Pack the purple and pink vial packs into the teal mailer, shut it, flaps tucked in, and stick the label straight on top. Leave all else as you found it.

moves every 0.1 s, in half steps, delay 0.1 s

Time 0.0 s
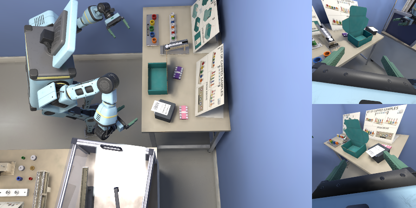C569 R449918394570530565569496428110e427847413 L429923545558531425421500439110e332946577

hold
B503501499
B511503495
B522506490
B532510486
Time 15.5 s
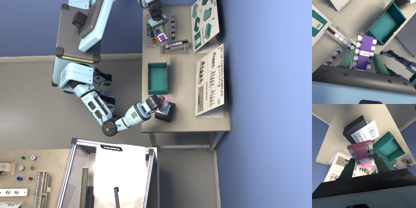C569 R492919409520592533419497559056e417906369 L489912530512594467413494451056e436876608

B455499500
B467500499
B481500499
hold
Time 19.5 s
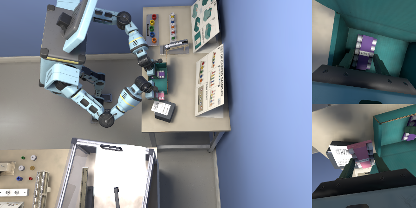C569 R489944432539592500499500600056e412923388 L487968484534594500500500400064e435898551

hold
L498492500
L496456500
L494416500
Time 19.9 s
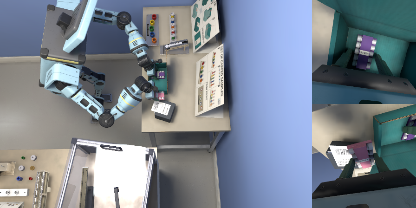C569 R489945432539592500499500600056e411923388 L487965484534594500500500400070e435897552

L494398502500502498500
R500500508 L494398506500506498460
R501502546 L504402516496522498500
R500504588 L514408526494540496500
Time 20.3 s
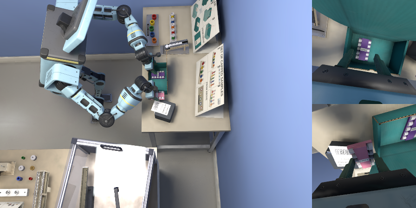C569 R489945435539592500499500600056e413923391 L486943485536593496492499400048e437885559

R498504610500502500500 L521414538492552492500
R500508608 L523418540490558490500
R500530588 L523420540490560490500
R499556564 L523422540490560490500
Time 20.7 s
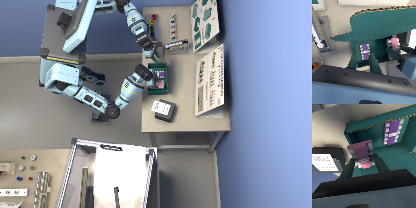C569 R489947456539592500500500600056e418925403 L491926493537590477458495410030e436880572

R499578534e486526518 L523432542490562490500
R500584512e480526502 L525446546490562490500
R500572500 L527466550490560492500
R500552498502500500514 L527488554490560492500
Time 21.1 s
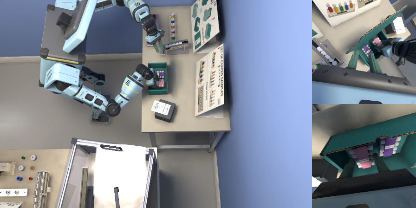C569 R489963462539592500500500600056e417930409 L496913503528585455422493438030e433878585

R502526498 L529510559488560490500
R500502500 L529526565488560488500
R496460500 L529536565490560488500
R494422498 L529538563492556490500
